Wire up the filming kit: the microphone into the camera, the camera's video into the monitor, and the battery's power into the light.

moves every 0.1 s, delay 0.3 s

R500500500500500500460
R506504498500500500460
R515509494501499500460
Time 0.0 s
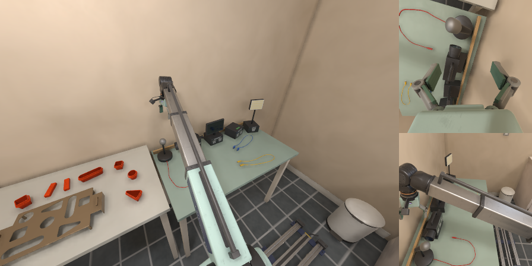C535 R441613465486599500433490574096e457565443

R527521489503495499460
R537533483507490498471
R542545479511484496500
R544552477516478494500
R540555477519473493500
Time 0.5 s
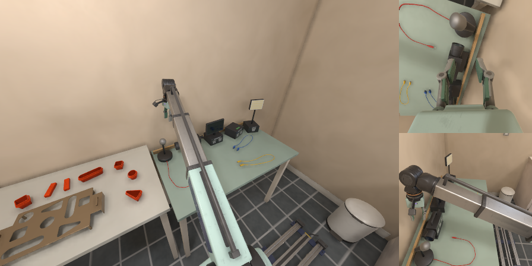C535 R447618463487599502430489571035e461568440

R536554478521471493500
R533553479521470493500
R531551479521470492500
R529551478521470492500
R529553478521470493500
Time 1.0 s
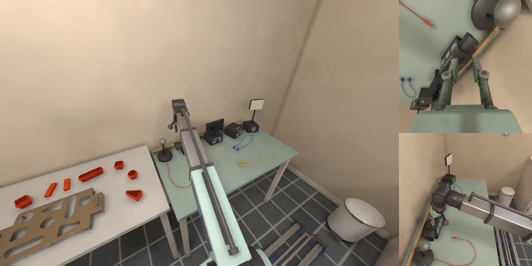C535 R465641453491597524409482537028e475590418

R530557477521471493500
R531561475520472493500
R530562473517476494500
R528559473513482495500
R522549476509489497500
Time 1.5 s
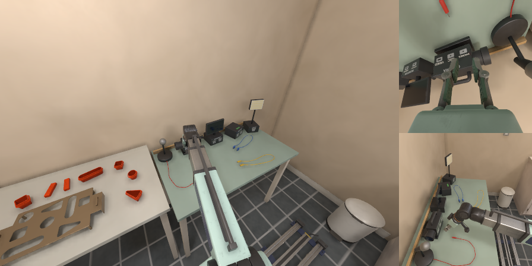C535 R478666443485586549401490486028e490616393

R515537479
R510523485501498499500
R505511492500499500500
hold
R500501500
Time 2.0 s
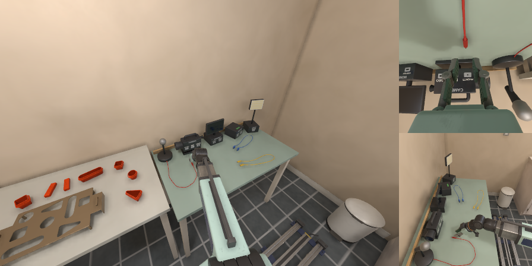C535 R488689432478578558406500465028e504641375

hold
hold
R497506504
R495513509
R494520512
R494523512
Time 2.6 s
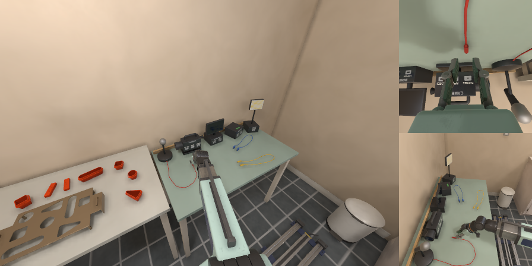C535 R489691431477578558407500464028e505643373

R495520509
R497516506
R498510503
R499505501
R500502501
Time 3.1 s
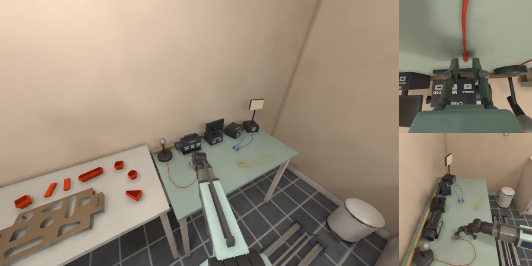C535 R486699435477578558407500464028e503650378

hold
R500500500500500499472
hold
hold
hold
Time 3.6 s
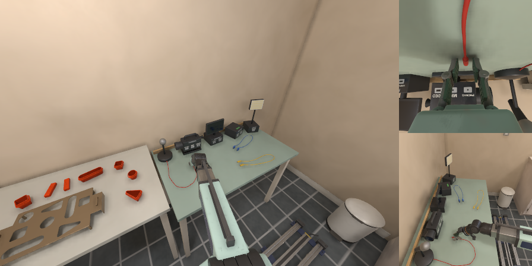C535 R486701436477578558407500464028e503652379

hold
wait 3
R500491503
R501481507
R505468516500498500500
R509462525500497501500
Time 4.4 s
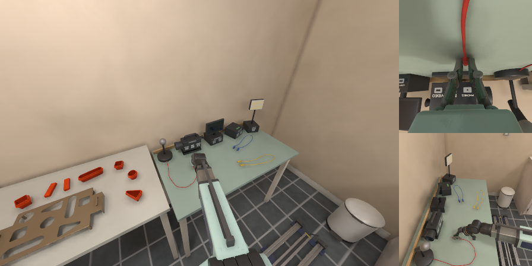C535 R486701436478579558407501464011e502652379

R514466535500497501500
R517476541500498500500
R513489538
R507496530
R502500517
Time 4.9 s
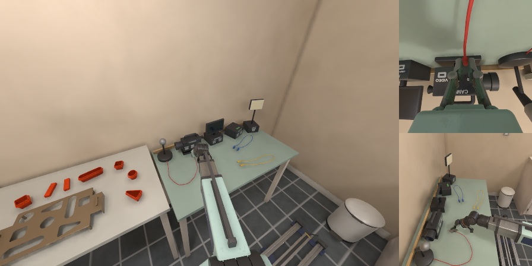C535 R490687446476579557408500461011e506641387

hold
hold
R500500500
hold
R499500501
